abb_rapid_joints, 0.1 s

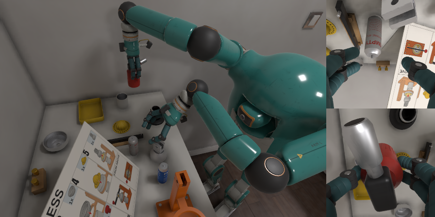R joints 142 10 107 99 -116 -91 -155, 440 -429 235, 0 1 -100, 21 98 1, 44, tips 0 -30 145, 12 30 146, -12 31 146. L joints 106 15 -66 96 -139 92 170, 509 -174 135, 65 -20 -74, 30 95 0, 58, tips 0 38 145, 12 -37 147, -12 -37 146. Torso joints 418. Camera 734 198 666, -44 -59 -68, -83 55 6
T_ROB_R: MoveAbsJ [141.6,10.0,106.6,99.1,-115.6,-91.2,-155.2], vmax, fine, tool0;
T_ROB_R: g_MoveTo 43.8;
T_ROB_R: Set_thumb [0.0,-30.5,145.2];
T_ROB_R: Set_index [11.5,30.1,146.2];
T_ROB_R: Set_middle [-11.5,30.9,146.3];
T_ROB_L: MoveAbsJ [106.0,15.1,-66.4,95.9,-138.8,92.3,169.8], vmax, fine, tool0;
T_ROB_L: g_MoveTo 58.3;
T_ROB_L: Set_thumb [0.0,38.4,145.4];
T_ROB_L: Set_index [11.5,-37.0,146.7];
T_ROB_L: Set_middle [-11.5,-37.1,146.1];
Set_torso [418.4];

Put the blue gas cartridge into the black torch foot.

T_ROB_R: MoveAbsJ [141.7,10.0,106.5,99.1,-115.7,-91.3,-155.2], vmax, fine, tool0;
T_ROB_R: g_MoveTo 28.9;
T_ROB_R: Set_thumb [0.0,0.5,133.3];
T_ROB_R: Set_index [11.5,5.5,138.3];
T_ROB_R: Set_middle [-11.5,5.2,138.3];
T_ROB_L: MoveAbsJ [104.9,22.2,-65.0,107.4,-135.8,95.9,171.7], vmax, fine, tool0;
T_ROB_L: g_MoveTo 62.2;
T_ROB_L: Set_thumb [0.0,39.6,145.4];
T_ROB_L: Set_index [11.5,-38.4,146.6];
T_ROB_L: Set_middle [-11.5,-38.6,146.1];
